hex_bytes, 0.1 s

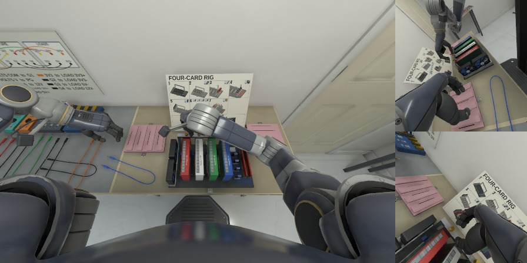R -38 469 304, 1 100 1, -35 0 94, 26, tips 11 28 123, 26 68 125, 7 69 125, -10 41 59, -22 41 53. L -332 438 248, 0 100 0, -98 0 -18, 39, tips 15 -20 124, 23 -73 125, 7 -74 125, -10 -40 66, -21 -39 59. Base. Head 0 57. Camera 646, 0 84 54, 100 0 0

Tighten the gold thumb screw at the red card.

72276E7B880080080087B8008008007F47F08048008008008008008007F18047F080080080080080080098F800800800800800800800800800800800800800800800800800800800800
